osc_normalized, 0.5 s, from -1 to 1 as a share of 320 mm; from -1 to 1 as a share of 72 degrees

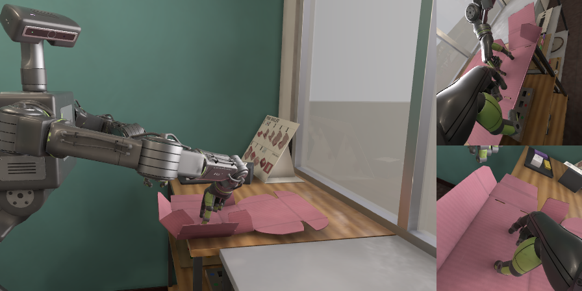R 491 -16 17, -29 2 -96, 6 100 0, 41, tips 17 9 125, 16 87 126, 7 44 72, -10 40 65, -21 39 58. L 352 130 78, 12 -13 -98, -64 75 -18, 27, tips 16 -18 106, 16 -76 107, 6 -44 74, -10 -40 66, -22 -39 60. Base. Camera 303 -1099 444, 20 96 -17, 98 -20 2

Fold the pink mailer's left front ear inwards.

[0.000, 0.000, 0.000, 0.000, 0.000, 0.000, 0.01, 0.000, 0.000, 0.000, 0.000, 0.000, 0.000, 0.000, 0.000, 0.000, 0.000, 0.000, 0.000, 0.000, 0.000, 0.000, 0.008, 0.012, -0.146, 0.000, 0.000, 0.000, 0.43, 0.000, 0.000, 0.000, 0.000, 0.000, 0.000, 0.000, 0.000, 0.000, 0.000, 0.000, 0.000, 0.000, 0.000, 0.000, 0.000, 0.000, 0.000]
